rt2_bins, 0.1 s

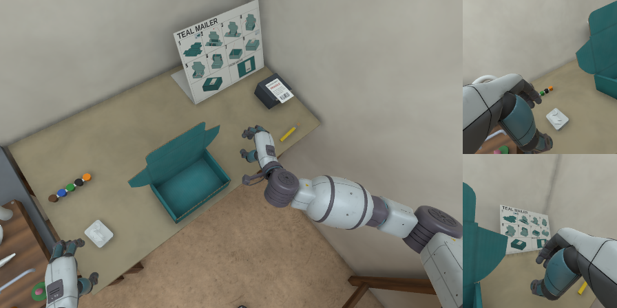R 686 -394 147, 54 -4 -84, 59 -70 41, 38, tips 21 29 153, 30 87 154, 6 87 154. L 672 209 134, 24 -21 -95, -96 10 -27, 76, tips 21 -10 153, 30 -107 155, 6 -107 154. Base. Camera 487 8 950, 22 -37 -90, -62 -77 16

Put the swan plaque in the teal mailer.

0 127 110 127 128 132 132 174 128 128 128 128 128 128 128 128 128 131 126 126 132 129 114 91 128 128 128 128 128 128 128 128 128 128 128 128
